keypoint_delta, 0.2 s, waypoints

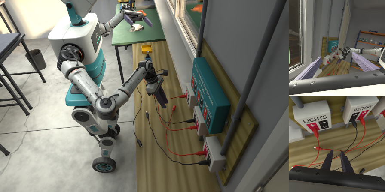R 58 784 767, 36 92 -15, -38 0 -93, 30. L -55 492 1199, 39 7 -92, -87 -32 -39, 128. Base. Camera 948, -5 68 73, 100 7 0

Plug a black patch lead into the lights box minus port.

R463521478503498484491498490 L500500500500500500500500500 B500500500
